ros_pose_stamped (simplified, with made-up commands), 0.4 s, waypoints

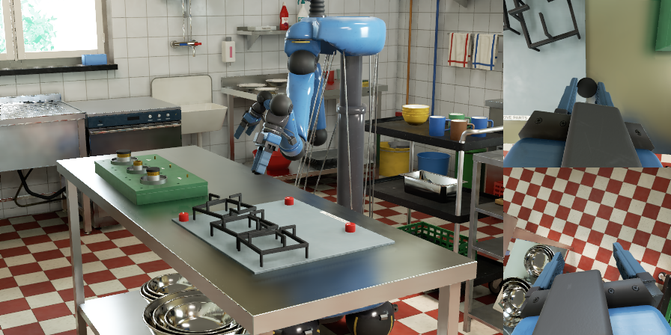R 396 -368 35, 51 -25 -82, -43 -90 0, 94. L 199 751 124, 32 29 -90, 43 -89 -14, 36. Base. Camera -46 2979 650, 12 -97 -23, -99 -12 -1
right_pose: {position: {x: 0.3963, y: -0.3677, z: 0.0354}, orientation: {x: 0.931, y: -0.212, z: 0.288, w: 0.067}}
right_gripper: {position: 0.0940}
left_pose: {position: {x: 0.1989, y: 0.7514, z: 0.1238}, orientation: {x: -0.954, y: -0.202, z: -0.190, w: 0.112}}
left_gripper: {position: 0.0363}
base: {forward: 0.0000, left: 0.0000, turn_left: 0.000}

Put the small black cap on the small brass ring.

right_pose: {position: {x: 0.3963, y: -0.3679, z: 0.0354}, orientation: {x: 0.931, y: -0.212, z: 0.288, w: 0.066}}
left_pose: {position: {x: 0.3373, y: 0.6843, z: 0.1244}, orientation: {x: -0.948, y: -0.218, z: -0.211, w: 0.097}}
left_gripper: {position: 0.0264}
base: {forward: 0.0000, left: -0.0001, turn_left: 0.000}
